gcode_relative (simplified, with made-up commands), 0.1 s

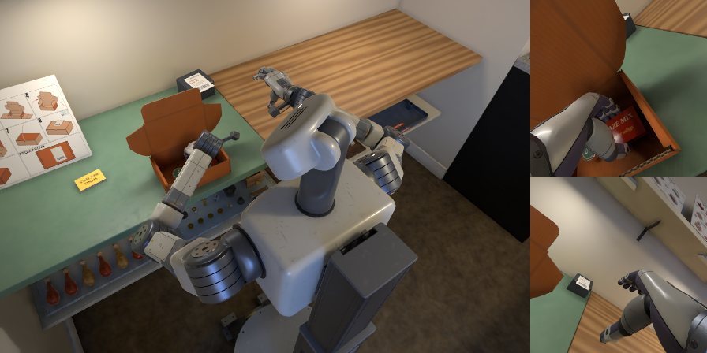R 590 -253 1090, 64 0 -77, 77 0 64, 92, tips 15 -7 124, 21 100 125, 4 101 125, -13 101 122, -27 97 106. L 592 0 875, 0 0 -100, -100 5 0, 51, tips 15 -12 124, 21 -77 126, 4 -78 125, -12 -78 122, -27 -73 109. Base. Camera -243 343 1873, 51 -38 -77, -57 -82 3

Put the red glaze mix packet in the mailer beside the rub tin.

T1 G91 G1 X0.0 Y0.0 Z0.0 A0.0 B0.0 C0.0 S92.0
T2 G91 G1 X-0.1 Y-0.4 Z-0.9 A0.0 B0.0 C0.0 S35.8
